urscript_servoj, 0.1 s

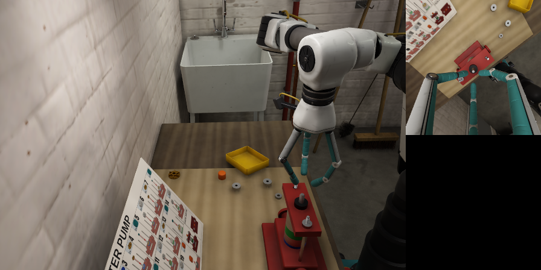R joints 105 3 -76 111 107 -100 -91, 382 164 286, -1 -1 -100, -93 -36 1, 31, tips 0 -22 199, 19 11 199, -19 11 199. Torso joints 336. Camera 560 731 788, 7 -83 -56, -100 -5 -5
servoj([1.8310, 0.0572, -1.3263, 1.9325, 1.8698, -1.7385, -1.5830])
rq_move(210)
set_thumb([0.000, -0.022, 0.199])
set_index([0.019, 0.011, 0.199])
set_middle([-0.019, 0.011, 0.199])
set_torso([0.336])

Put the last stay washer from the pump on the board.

servoj([1.8090, -0.0614, -1.3690, 1.8333, 1.8021, -1.7016, -1.6236])
set_thumb([0.000, -0.021, 0.199])
